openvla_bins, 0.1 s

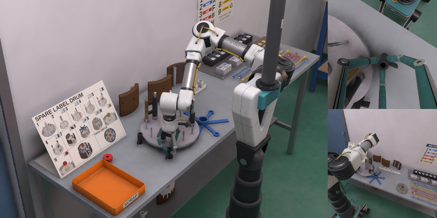R 32 189 2248, 4 75 66, -63 53 -57, 19, tips 0 -12 198, 13 9 199, -16 9 199. Base. Camera 1463, 1 -83 -56

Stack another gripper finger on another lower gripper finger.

128 128 128 128 128 128 6 128 128 128 128 128 128 128 128 128 128 128 128
